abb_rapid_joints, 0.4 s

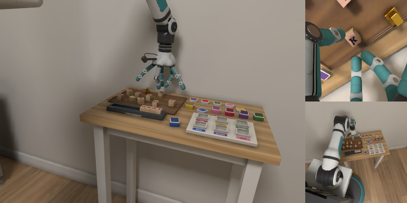R joints -6 73 66 0 42 -12, 698 71 63, -2 -1 -100, 95 31 -2, 31, tips 0 -39 146, 112 -36 129, 9 13 147, -9 13 147, -112 -36 129. Torso joints 863. Base. Camera 18 -550 328, 66 66 -36, 72 -69 4
MoveAbsJ [-6.4,73.0,65.9,-0.3,42.0,-11.7], vmax, fine, tool0;
g_MoveTo 31.2;
Set_thumb [0.0,-38.9,146.4];
Set_index [111.9,-36.5,129.1];
Set_middle [9.1,12.9,146.7];
Set_ring [-9.0,13.3,147.0];
Set_little [-111.9,-36.5,129.1];
Set_torso [863.3];
Set_base [0.0,0.0,0.0];

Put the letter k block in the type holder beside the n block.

MoveAbsJ [-6.4,73.6,65.5,-0.1,41.4,-11.9], vmax, fine, tool0;
Set_thumb [0.0,-38.7,146.3];
Set_index [111.5,-36.0,129.6];
Set_middle [8.4,13.4,146.8];
Set_ring [-8.8,13.6,147.2];
Set_little [-111.5,-36.0,129.6];
Set_base [0.1,0.1,0.0];
